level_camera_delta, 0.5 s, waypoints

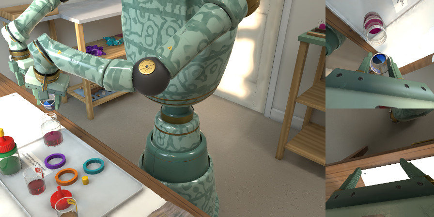R -514 543 1113, 0 100 0, 72 0 -69, 110. L -348 476 866, -23 91 34, -97 -26 3, 43. Base. Camera 588, 0 50 87, 100 0 0

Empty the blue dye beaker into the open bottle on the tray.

R500500500 L499501495523499506496 B500500500
